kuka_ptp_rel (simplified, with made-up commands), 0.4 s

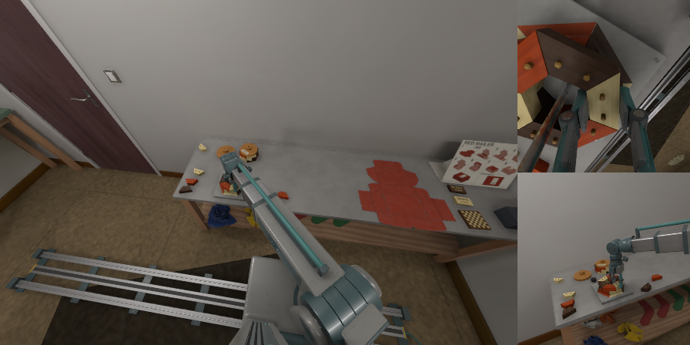R joints -39 79 85 85 0 -79 -81, 534 387 62, 0 0 -100, -87 -50 0, 32. Torso joints 552. Base. Camera 28 180 898, 60 8 -80, 14 -99 0

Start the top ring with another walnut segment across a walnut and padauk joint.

PTP_REL {A1 0.00, A2 0.12, A3 -0.1, A4 -0.1, A5 0.00, A6 -0.10, A7 0.00}
GRIP(42.1)
